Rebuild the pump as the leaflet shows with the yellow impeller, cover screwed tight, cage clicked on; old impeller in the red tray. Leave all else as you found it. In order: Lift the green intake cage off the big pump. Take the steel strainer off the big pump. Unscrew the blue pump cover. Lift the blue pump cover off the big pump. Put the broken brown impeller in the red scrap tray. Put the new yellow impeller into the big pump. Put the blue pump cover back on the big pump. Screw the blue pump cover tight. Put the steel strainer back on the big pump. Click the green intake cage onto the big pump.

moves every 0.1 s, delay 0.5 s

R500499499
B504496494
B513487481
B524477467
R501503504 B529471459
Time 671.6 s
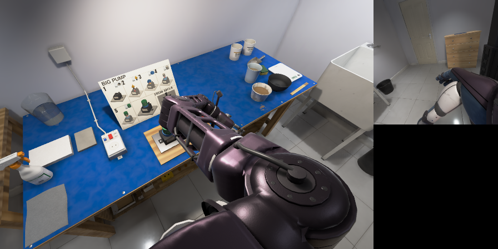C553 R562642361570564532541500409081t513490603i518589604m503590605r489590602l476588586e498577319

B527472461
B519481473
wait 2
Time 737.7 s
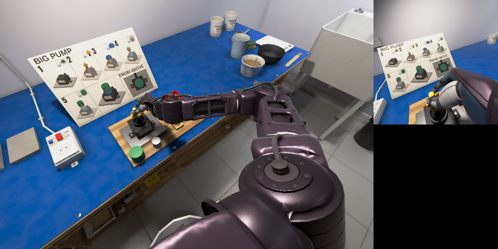C553 R459602347420561498498500600003t513527605i514548606m506538553r491536547l482535543e561572326

R500515499
R500514499
R499512499
R499507499
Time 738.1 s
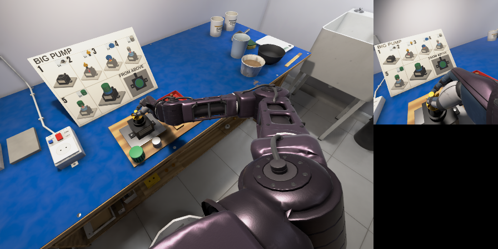C553 R459608347420560497498503600003t513527605i514548606m506538553r491536547l482535543e561575325

R500502499500500499500
R500500499
hold
hold
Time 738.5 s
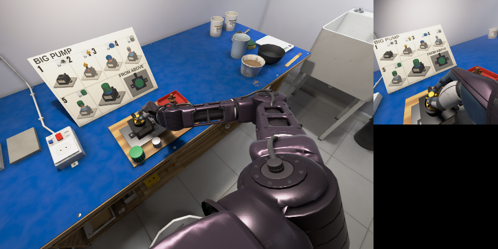C553 R459614347420560497498503600003t513527605i514548606m506538553r491536547l482535543e561578324

Rt501506499i500495499
R500499499t499500500i500499500
Rt500498500i500502500
R500499500t500495500i500504500
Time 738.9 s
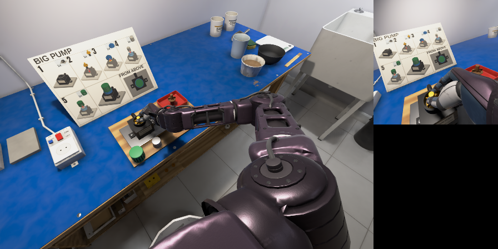C553 R459615347421561497498503600003t513527605i514548606m506538553r491536547l482535543e560578324

R500499500t500490499i499512499m500500502r500500501l500500501
R501497499t500488499i499514499m500497504r500497503l500499503
R506488499500499500500t499493499i499510499m500499505r500499505e507489502
R512480501501498499500m500500505r500499503l501498505e514480503
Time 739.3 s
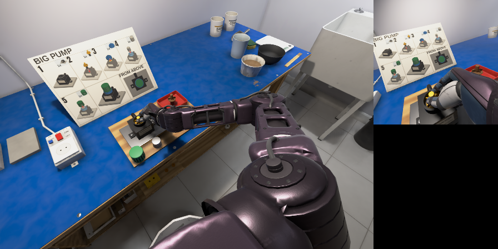C553 R459615347421561497498503600005t513526605i514549606m506538553r491536547l482535543e561578324

R521480505503494495500m500500505r500500502l500500503
R527486509505490491500t500501500m500500504r500500502
R530492512507487488500m500500503l500500501
R528496513507487488500r500500502l501499502
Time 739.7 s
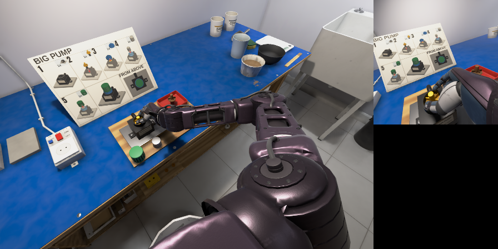C553 R460613347421561496498503600021t513515604i513562605m506536556r491534550l482534545e562576324

R527498513507487488500r500500502
R527499512507486488500
R528499512507486487500r500500502
R528499512508486487500
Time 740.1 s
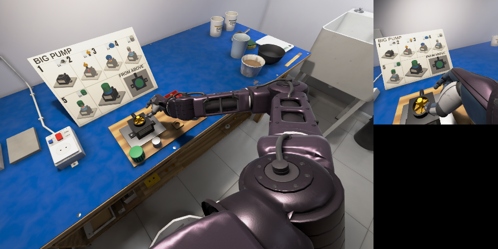C553 R472607351431572491483496598021t513516604i513563605m506536562r491534553l482533548e571565324

R527500512508487487500
R526502512507487487500
R525504511507486487500
R524506510508486487500
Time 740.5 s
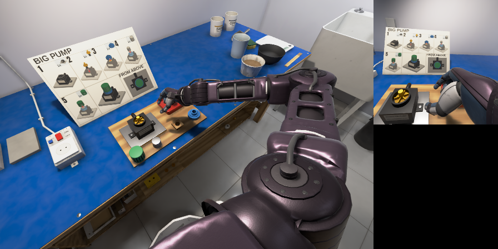C553 R483607356444582487465492593021t513516604i513563605m506536562r491534555l482533550e578557321

R523510509508486488500
R522513509507486488500
R520518508507486487500
R518520507508487487500
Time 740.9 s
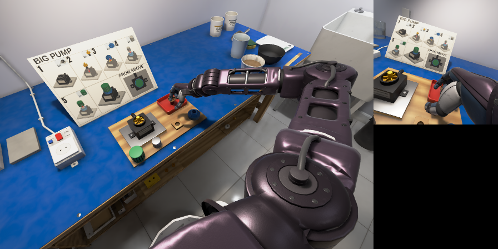C553 R495608362463592487447490584021t513516604i513563605m506536562r491534556l482533550e582552319

R517521506507487488500
R515519505506488489500
R511514504505491491500
R507509502504495494500
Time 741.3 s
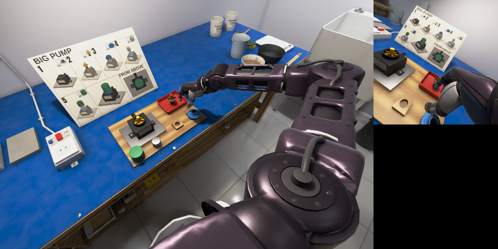C553 R505614366481598491430493571021t513516604i513563605m506536562r491534556l482533550e583552318

R503504500
R501501499
R500499499500500500500
hold
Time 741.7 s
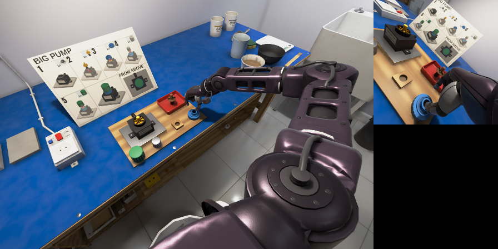C553 R512622369499600499418499557021t513516604i513563605m506536562r491534556l482533550e581553319

hold
Rt500499501i500501501m500500501
Rt500494501i501508501m499501510
R499500499t500484501i503517501m498511528
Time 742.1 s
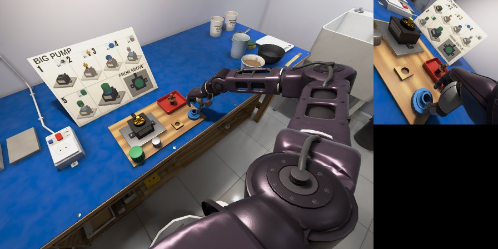C553 R513623369500600500417500556021t513516604i513563605m506536562r491534556l482533550e581554319

Rt500478499i505520499m499537540
Rt500479498i505518498m500549533
Ri505511498m501542516
Ri503506499m502524502
Rm501509499
hold
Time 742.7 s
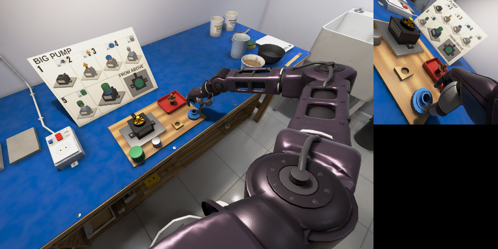C553 R513623369500600500417500556047t512503605i515578606m504546590r491534556l482533550e581554319

R499505499t500504501i500495501m500495500
R498516499m500495500
R498523499t500508501i500495501m500495500e491506506
R499524500i500499499m500495500e491505506
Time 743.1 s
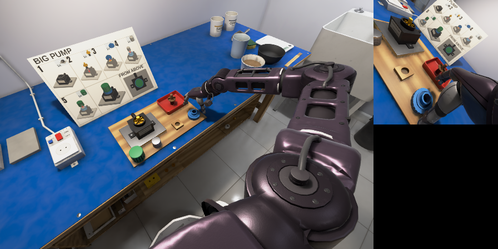C553 R513623369500600500417500556081t512490603i520589604m505588606r491534556l482533550e581554319

R499517500i500501499
R500510499i500503498
R500504498i500503498
Ri500504498
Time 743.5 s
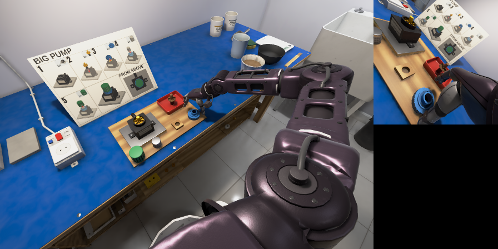C553 R513629369500600500417500556076t513494604i520581607m505584605r491534556l482533550e579555320

Rt500502500i500508498m500499500
Rt500507501i500505499m500497500r500500499l500500499
Rt500499500i501502498m500501500r501500500l500501500
Rt500498500m500501500r501500500l500501500
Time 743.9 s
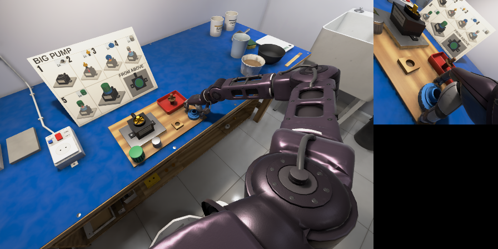C553 R513634369500600500417500556069t513498604i519579607m505581605r491534556l482533550e578556321

Rr500500501l500500501
Ri500499500
Rr499500500
hold
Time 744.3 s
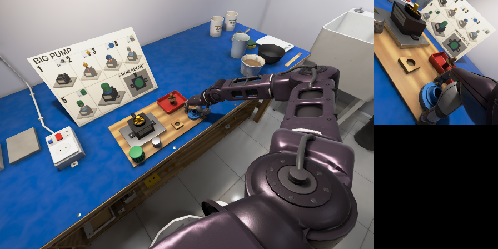C553 R513634369500600500417500556068t513502605i519584606m505579605r491534555l482533550e578556321

hold
Rt500511500i500489500m500488500
hold
Rt500511500i500490500m500488500
Rt500505500m500499500
Rt500505500i499500500m500498499r500500499l500500499
Rt501512500i499497500m500494499r500500497l501500498
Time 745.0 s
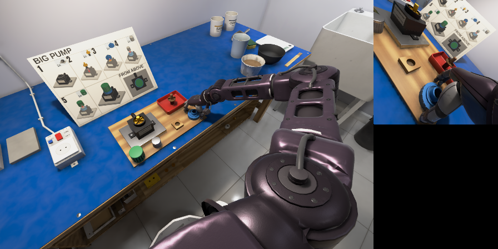C553 R513634369500600500417500556069t512499605i520581606m505580605r491534556l482533551e578556321

Rt501518498i499494499m500491498
Rt501517498i500493499l501500498
R499494499500497499500t501518498i500491499m500489498r500500498l501500498
R499485499500492499500r500500498
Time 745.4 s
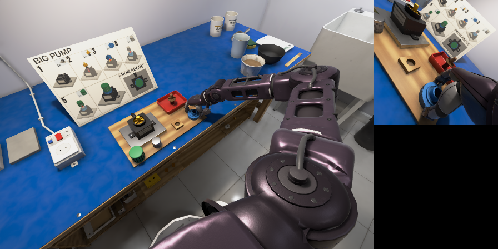C553 R513634369500600500417500556053t512506605i520571606m505572606r491534556l482533550e578556321

R499475499500487500500r500500498l500500498
R500468499500483500500r500500498l500500498
R499465499500480500500
R498465498500479500500t500518498r500500498l500501498
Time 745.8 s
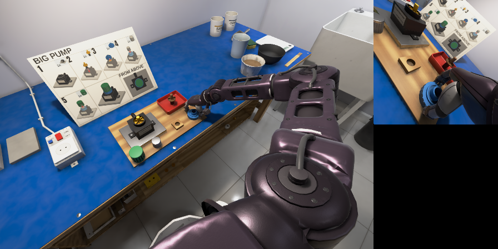C553 R513633369500600500416500555051t513508605i520571605m505571605r491533553l482533548e578556321

R495467497500480500500
R492471496500480500500
R487477494499480500500r500501499l500501499
R482482493499480500500
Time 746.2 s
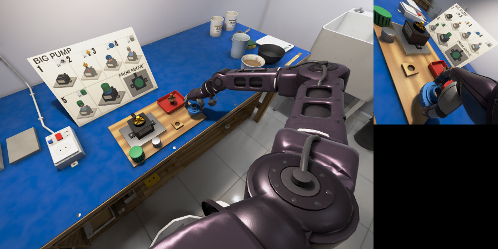C553 R513620369500600500405500531051t513508605i520571605m505571605r492533550l482533545e580553320

R477488491500480500500
R472493489500480500500
R469496487500480500500r500501499l500501499e474501514
R468498486500481500500e471500515
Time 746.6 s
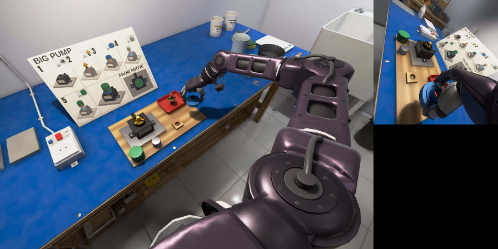C553 R510609367500600500400500506051t513508605i520571605m505571605r492533549l482534544e578552322

R467500485500481500500
R466500485500480500500
R466499485500480500500r500501499
R466499485500480500500
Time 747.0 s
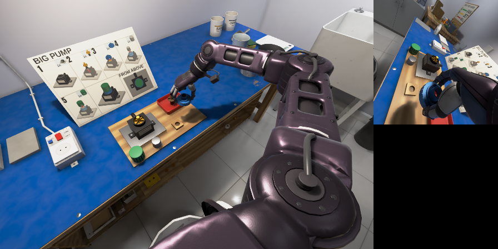C553 R499606363500600500403500476051t513508605i520571605m505571605r492534548l482535544e569553327

R466499485500480500500
R466500485500480500500e460500507
R467500486500481500500e458494506
R467499486500481500500e457492503
